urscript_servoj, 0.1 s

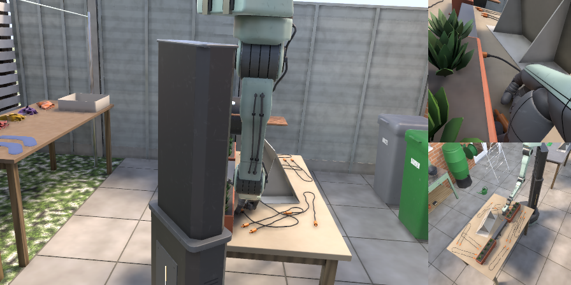R joints -50 12 60 -5 -31 36, 431 462 -2, -12 29 -95, 92 40 0, 22, tips 23 27 129, 23 85 130, 8 53 89, -13 48 79. Torso joints 831. Base. Camera -527 -732 803, 52 80 -30, 84 -53 5
servoj([-0.8775, 0.2028, 1.0389, -0.0926, -0.5337, 0.6352])
rq_move(205)
set_thumb([0.023, 0.027, 0.129])
set_index([0.023, 0.085, 0.130])
set_middle([0.008, 0.053, 0.089])
set_ring([-0.013, 0.048, 0.079])
set_torso([0.831])
set_base([0.000, 0.000, 0.0000])

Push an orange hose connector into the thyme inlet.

servoj([-0.8950, 0.2032, 1.0389, -0.1958, -0.5517, 0.7789])
set_thumb([0.022, 0.027, 0.129])
set_index([0.022, 0.085, 0.130])
set_ring([-0.013, 0.049, 0.079])
set_base([0.000, 0.000, -0.0002])
